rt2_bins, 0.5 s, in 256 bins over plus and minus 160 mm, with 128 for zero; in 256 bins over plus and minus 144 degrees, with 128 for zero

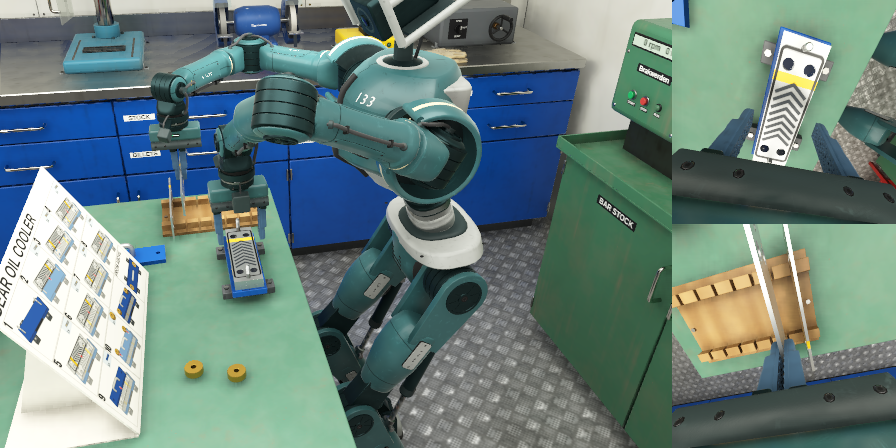R 477 -228 97, -1 1 -100, 100 -2 -1, 3. L 370 51 84, 0 0 -100, -100 -4 0, 72. Base. Camera 457 1102 750, -22 -82 -52, -97 25 2

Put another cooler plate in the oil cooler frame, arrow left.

0 107 154 156 129 147 110 254 133 106 178 128 128 147 87 128 128 128
